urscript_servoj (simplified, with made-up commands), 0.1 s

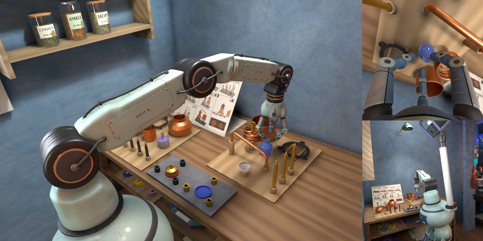R joints 103 72 38 8 72 -105, -185 -686 891, 1 0 -100, 100 -2 1, 35, tips 0 -26 147, 22 13 146, -22 13 146. Torso joints 274. Base. Camera -579 149 1472, 64 -59 -49, -71 -70 -8
servoj([1.8029, 1.2496, 0.6671, 0.1468, 1.2632, -1.8335])
rq_move(192)
set_thumb([0.000, -0.026, 0.147])
set_index([0.022, 0.013, 0.146])
set_middle([-0.022, 0.013, 0.146])
set_torso([0.274])
set_base([0.000, 0.000, 0.0000])

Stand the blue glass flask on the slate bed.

servoj([1.7976, 1.2394, 0.6867, 0.1446, 1.2455, -1.9772])
rq_move(191)
set_index([0.022, 0.013, 0.147])
set_base([0.000, 0.000, -0.0001])
